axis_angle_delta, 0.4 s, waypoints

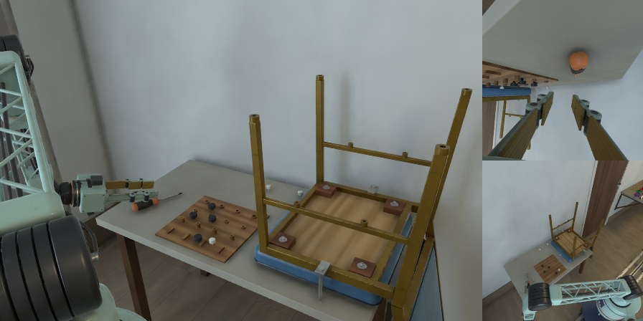R 846 -129 92, 23 -94 -25, 97 19 18, 48. Base. Camera -447 -189 803, 87 -20 -44, -25 -97 -6

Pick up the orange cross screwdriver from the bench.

position: 2.1 5.4 -1.1; rotation: -0.90 0.37 0.23 17.2
base: 0.0 0.0 0.0
